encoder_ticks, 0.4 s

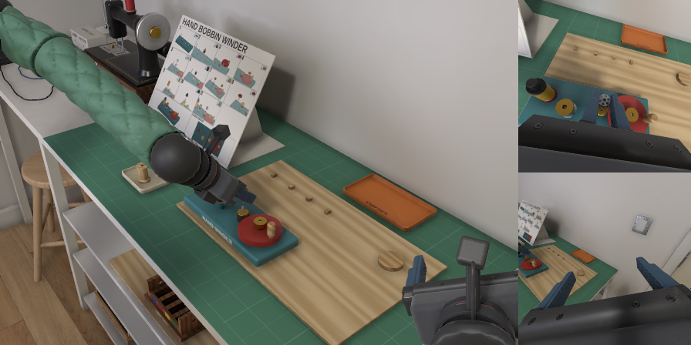R joints 13 56 20 138 -114 60 -10, 626 -396 300, 89 42 -17, 45 -78 43, 110. L joints 112 42 -117 129 -134 67 95, 729 99 90, 72 -7 -69, -10 -99 0, 19. Torso joints 500. Camera 129 -547 716, 59 60 -54, 71 -70 1
2199,2680,2279,3619,753,2729,1934,110,3327,2526,720,3513,525,2812,3129,19,500

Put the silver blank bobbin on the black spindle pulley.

2200,2681,2279,3619,753,2729,1935,110,3326,2533,719,3528,519,2804,3123,10,499
